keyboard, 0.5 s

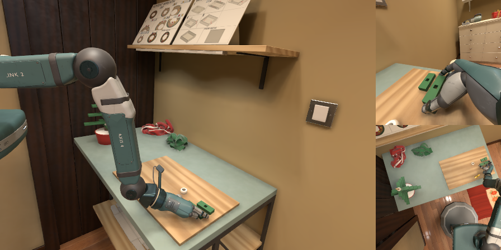R 62 496 595, 52 60 61, 76 0 -66, 58, tips 15 -4 124, 15 97 125, 7 43 74. Base. Camera 520, 2 30 95, 100 -8 0

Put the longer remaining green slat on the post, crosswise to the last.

> a6 r23 w7 q1 x17 thumb 0 3 1 index 0 -2 1 middle 0 0 -2
